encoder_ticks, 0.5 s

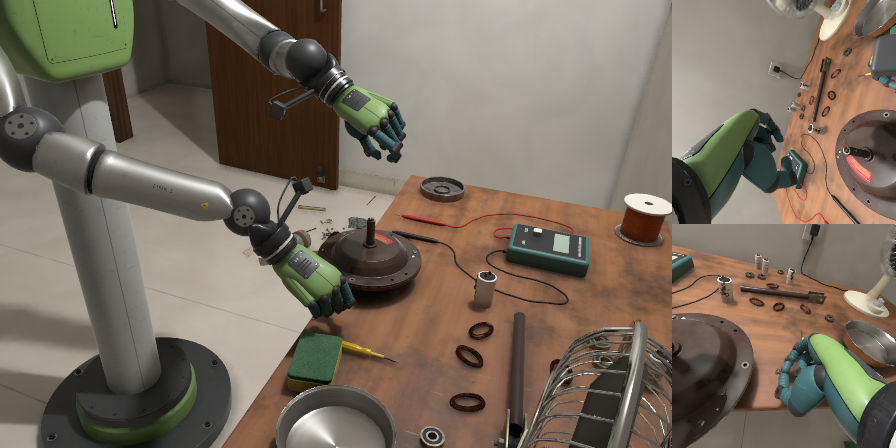R joints 50 9 -63 44 30 -33 61, 722 -45 749, 9 37 -92, 98 -17 3, 0, tips 17 37 106, 19 52 108, 6 45 64, -10 42 58, -21 41 53. L joints 51 21 -54 84 8 -65 20, 715 126 949, 38 36 -85, -88 41 -22, 13, tips 17 -26 106, 18 -66 106, 6 -43 73, -10 -40 65, -21 -39 58. Camera 1103 -649 1318, -47 73 -50, 84 54 1
2619,2152,1331,2550,2392,1676,2740,0,17,37,106,19,52,108,6,45,64,-10,42,58,-21,41,53,2632,2290,1435,2998,2133,1310,2274,13,17,-26,106,18,-66,106,6,-43,73,-10,-40,65,-21,-39,58

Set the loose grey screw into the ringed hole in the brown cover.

2608,2196,1367,2556,2676,1767,2562,0,18,40,105,20,49,105,6,45,64,-10,42,58,-21,41,53,2637,2170,1503,2867,2181,1333,2370,2,19,-35,103,19,-55,104,6,-43,71,-10,-40,63,-21,-39,56
